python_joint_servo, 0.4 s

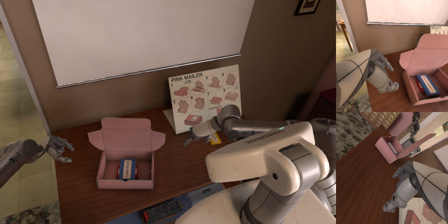R joints 42 64 -59 122 66 -44 -19, 571 -185 849, 24 -1 -97, 18 98 3, 61, tips 10 -2 134, 16 104 135, 7 47 80, -11 43 71. L joints 44 83 -55 102 121 -32 10, 622 357 932, -12 -62 -77, -98 19 0, 23, tips 14 -23 134, 17 -78 136, 7 -47 80, -11 -43 71. Torso joints 710. Base. Camera -63 258 1745, 67 -30 -68, -36 -93 6
right.servo_j([0.732, 1.117, -1.022, 2.131, 1.151, -0.760, -0.337])
right.gripper.move(0.061)
right.move_thumb(0.010, -0.002, 0.134)
right.move_index(0.016, 0.104, 0.135)
right.move_middle(0.007, 0.047, 0.080)
right.move_ring(-0.011, 0.043, 0.071)
left.servo_j([0.771, 1.446, -0.960, 1.780, 2.105, -0.556, 0.171])
left.gripper.move(0.023)
left.move_thumb(0.014, -0.023, 0.134)
left.move_index(0.017, -0.078, 0.136)
left.move_middle(0.007, -0.047, 0.080)
left.move_ring(-0.011, -0.043, 0.071)
torso.move(0.710)
base.move(0.000, 0.000, 0.000)

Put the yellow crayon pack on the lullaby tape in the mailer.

right.servo_j([0.770, 1.196, -0.999, 1.872, 1.619, -0.734, -0.868])
right.move_index(0.016, 0.103, 0.135)
right.move_ring(-0.011, 0.044, 0.070)
left.servo_j([0.772, 1.447, -0.960, 1.781, 2.104, -0.556, 0.172])
left.gripper.move(0.024)
left.move_index(0.016, -0.078, 0.135)
left.move_middle(0.007, -0.046, 0.079)
left.move_ring(-0.011, -0.044, 0.070)
